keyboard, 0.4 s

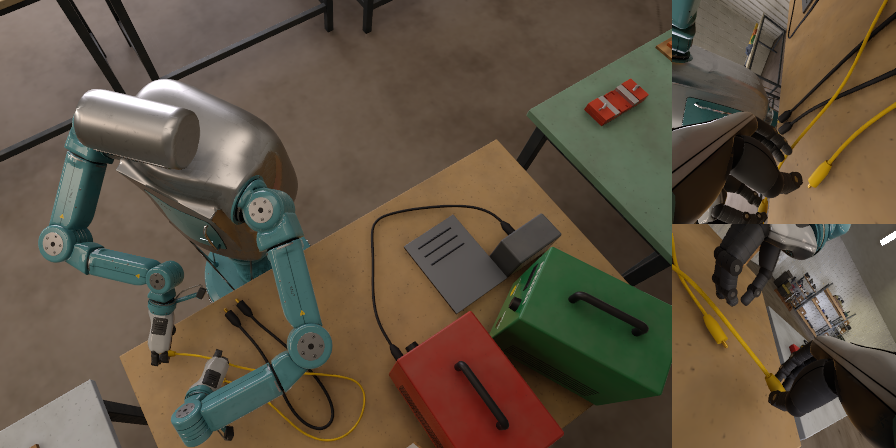R -452 1271 221, -19 95 -23, -8 -25 -97, 12, tips 15 33 124, 22 61 125, 4 60 125. L -319 1251 165, -31 94 13, -31 3 -95, 28, tips 15 -26 124, 21 -69 126, 4 -69 125. Base. Camera 1334, -1 91 41, 100 1 0

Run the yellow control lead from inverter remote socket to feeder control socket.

R> x12 L> a15 f12 w1 i1 e1
